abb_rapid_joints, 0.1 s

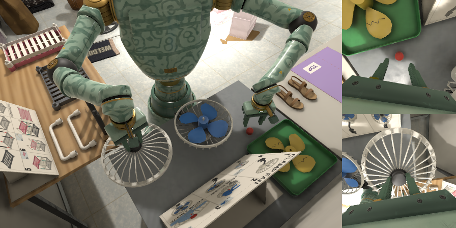R joints 86 27 -68 79 123 -130 65, 563 -168 248, 0 0 -100, 50 -87 0, 36. L joints 77 58 -94 105 99 -87 72, 441 303 73, -1 0 -100, -4 -100 0, 53. Torso joints 324. Base. Camera 948 -54 875, -61 3 -79, 13 99 -7
T_ROB_R: MoveAbsJ [85.9,27.1,-68.5,79.2,123.3,-130.2,65.5], vmax, fine, tool0;
T_ROB_R: g_MoveTo 36.1;
T_ROB_L: MoveAbsJ [77.1,58.1,-93.7,104.6,99.5,-86.9,72.4], vmax, fine, tool0;
T_ROB_L: g_MoveTo 52.9;
Set_torso [323.9];
Set_base [0.0,0.0,0.0];

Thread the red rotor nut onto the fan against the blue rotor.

T_ROB_R: g_MoveTo 26.4;
T_ROB_L: MoveAbsJ [76.9,58.1,-93.7,104.7,99.0,-86.5,72.5], vmax, fine, tool0;
Set_base [-0.2,0.1,0.0];
